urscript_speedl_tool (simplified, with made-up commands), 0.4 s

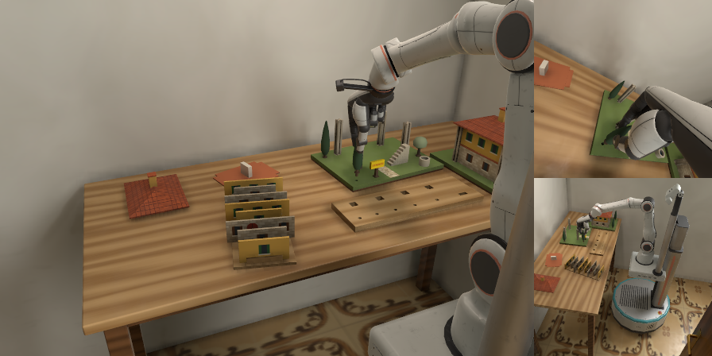R 243 489 1138, 0 100 0, -9 0 100, 5, tips 22 48 176, 22 86 178, 9 64 89, -14 60 80, -31 59 72. Base. Camera 621, -1 46 89, 100 3 0

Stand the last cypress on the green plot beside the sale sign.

speedl(in_tool([0.000, -0.004, 0.004, -0.04, 0.00, 0.00]), a=5)
rq_move(255)
set_thumb([0.000, 0.000, 0.000])
set_index([0.000, 0.000, 0.000])
set_middle([0.000, 0.000, 0.000])
set_ring([0.000, 0.000, 0.000])
set_little([0.000, 0.000, 0.000])
set_base([0.000, 0.000, 0.000])
